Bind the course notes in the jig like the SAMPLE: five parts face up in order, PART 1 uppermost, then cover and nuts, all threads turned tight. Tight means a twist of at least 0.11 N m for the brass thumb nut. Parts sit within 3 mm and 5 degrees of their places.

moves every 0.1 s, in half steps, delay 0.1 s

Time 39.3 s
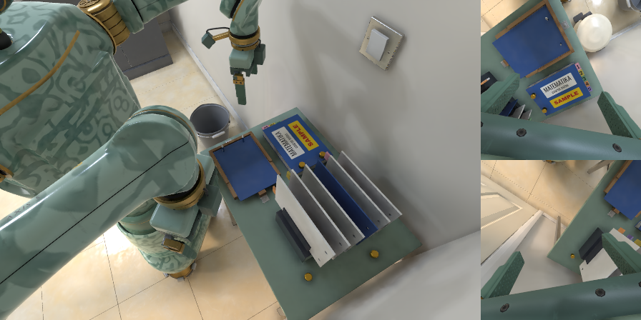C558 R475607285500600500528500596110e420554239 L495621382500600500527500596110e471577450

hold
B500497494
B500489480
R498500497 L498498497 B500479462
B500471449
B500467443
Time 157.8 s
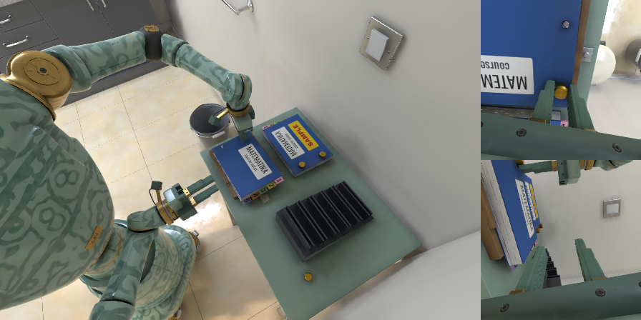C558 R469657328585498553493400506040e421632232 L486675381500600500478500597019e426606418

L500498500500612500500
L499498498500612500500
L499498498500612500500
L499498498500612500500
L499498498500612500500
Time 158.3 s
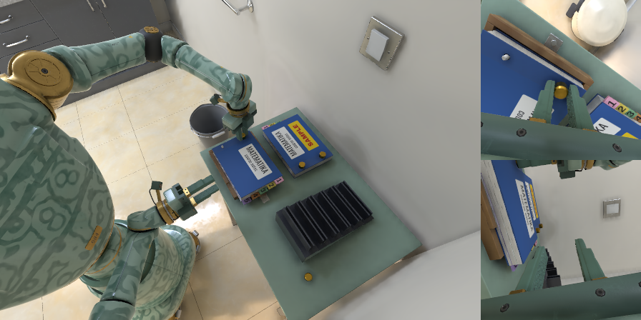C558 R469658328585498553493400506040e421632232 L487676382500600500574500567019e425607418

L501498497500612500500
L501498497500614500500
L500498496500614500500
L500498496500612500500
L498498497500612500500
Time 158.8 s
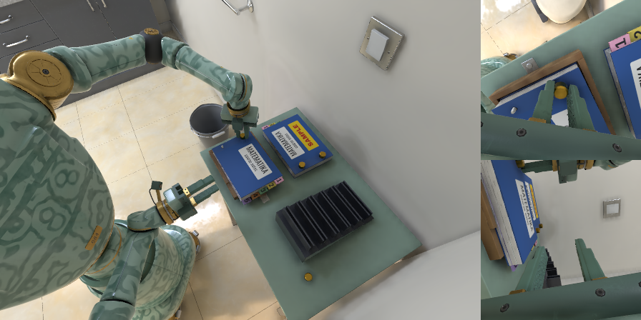C558 R469658329585498553493400506040e421632232 L487676382500600500595500468019e425608418

L498498497500612500500
L500498496500612500500
L500498496500612500500
L498498497500614500500
L498498497500614500500
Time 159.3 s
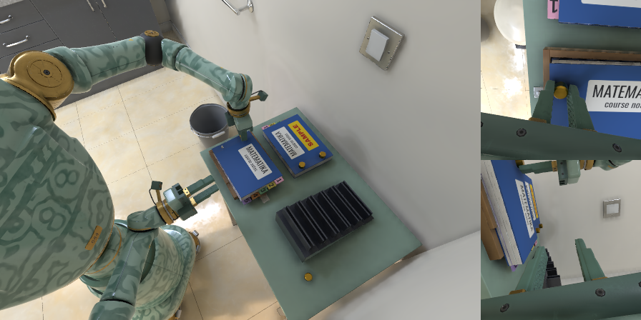C558 R469658328585498553493400506040e421632232 L487676381500600500520499402019e425610418

L498498497501612502500
L498498497501612502500
L498498497500606500500
L498498497500566500500
L499498498500524500500
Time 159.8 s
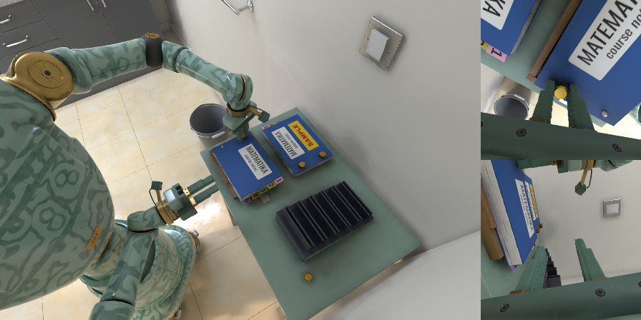C558 R469658328585498553493400506040e421632232 L487676381500600500428500430019e425611417

hold
hold
L499498498500498500510
L499498498500498500508
L497500499500492500500
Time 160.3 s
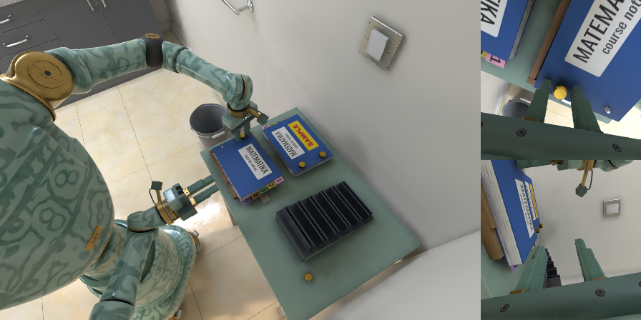C558 R469657328585498553493400506040e420632232 L487676381500600500426500433028e425611417

L498500501499452498500
L498500501499410498500
L500498500500390500500
L500498500500386500500
L500500500500386500500
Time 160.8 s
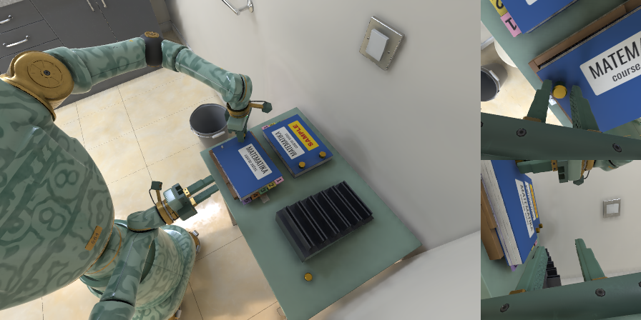C558 R469657328585498553493400506040e420632232 L487676381500600500483500401027e425610417

L500500500499386498500
L500498500499386498500
L498498501500388500500
L498498501500386500500
L499498503500386500500
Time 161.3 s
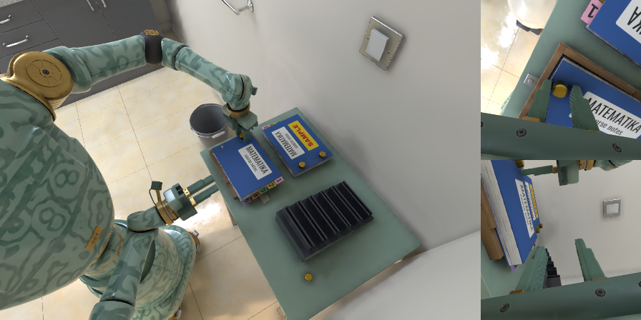C558 R469657328585498553493400506040e421632232 L487676381500600500578500438027e425609418

L498498501500386500500
L498500501500386500500
L500500500499386498500
L500500500499386498500
L497498499500386500500
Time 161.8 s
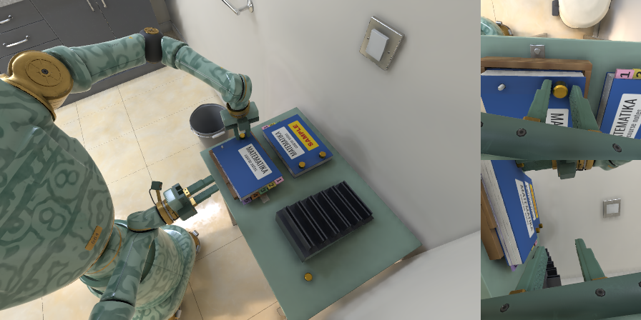C558 R469657328585498553493400506040e421632232 L487676382501600500592499539027e425608418

L497498499500386500500
L499498498500386500500
L499500498500386500500
L499500498499386498500
L499498498499386498500
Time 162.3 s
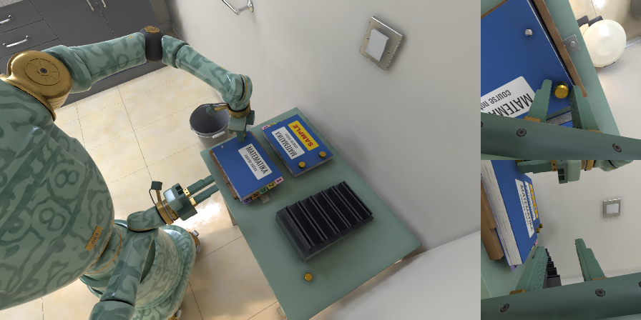C558 R469657328585498553493400506040e421632232 L487676381500600501510499600027e426607418

L498498501499386498500
L498498501500394500500
L500498500500434500500
L499500498500476500473
hold
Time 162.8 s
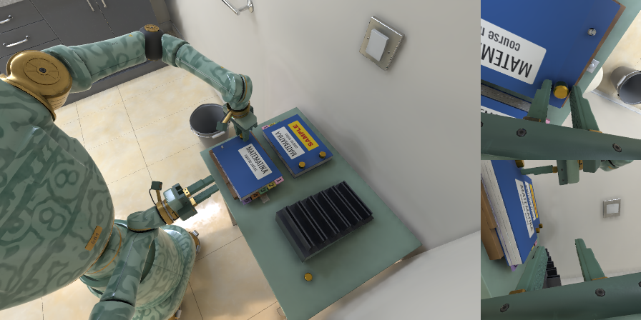C558 R469657328585498553493400506040e421632232 L487676381500600501433499574027e426606418

hold
hold
L500500500500510500500
L500500500500548500500
L500500500500590500500
L500500500498610501500
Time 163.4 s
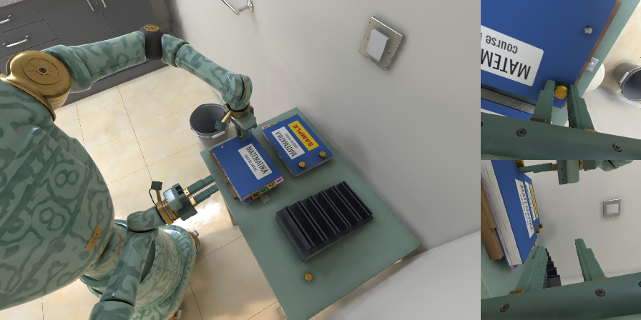C558 R469657328585498553493400506040e421632232 L486676381500600501445499583019e426606418

L500500500500614500500
L500500500500614500500
L500500500500614500500
L502500499501614502500
L502500499500614500500
